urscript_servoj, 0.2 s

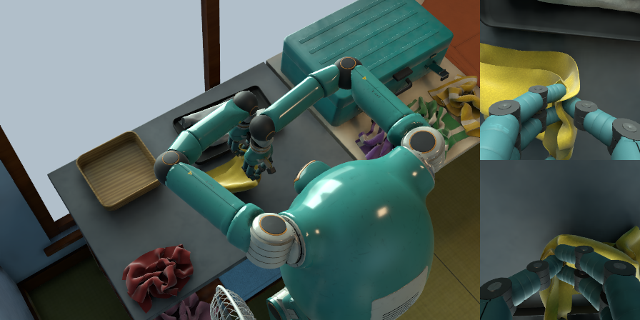R joints 94 26 -80 105 84 -82 9, 344 59 890, 0 3 -100, 2 100 3, 0, tips 0 -6 144, 12 3 145, -12 3 146. L joints 87 39 -74 99 -97 87 -14, 441 53 891, 1 3 -100, -1 -100 -3, 0, tips 0 10 144, 12 -2 147, -12 -2 145. Torso joints 475. Base. Camera -393 620 2466, 43 -29 -85, -53 -85 2
servoj([1.6364, 0.4462, -1.3932, 1.8259, 1.4649, -1.4280, 0.1627]) # right
rq_move(255) # right
set_thumb([0.000, -0.006, 0.144]) # right
set_index([0.012, 0.003, 0.145]) # right
set_middle([-0.012, 0.003, 0.146]) # right
servoj([1.5244, 0.6837, -1.3001, 1.7206, -1.6968, 1.5196, -0.2362]) # left
rq_move(255) # left
set_thumb([0.000, 0.010, 0.144]) # left
set_index([0.012, -0.002, 0.147]) # left
set_middle([-0.012, -0.002, 0.145]) # left
set_torso([0.475])
set_base([0.000, 0.000, 0.0000])

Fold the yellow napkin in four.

servoj([1.6247, 0.4886, -1.3926, 1.8669, 1.4615, -1.4272, 0.1595]) # right
set_thumb([0.000, 0.015, 0.131]) # right
set_index([0.012, -0.012, 0.136]) # right
set_middle([-0.012, -0.017, 0.135]) # right
servoj([1.5385, 0.6426, -1.3057, 1.6921, -1.7014, 1.5266, -0.2213]) # left
set_thumb([0.000, -0.014, 0.131]) # left
set_index([0.012, 0.018, 0.135]) # left
set_middle([-0.012, 0.015, 0.136]) # left
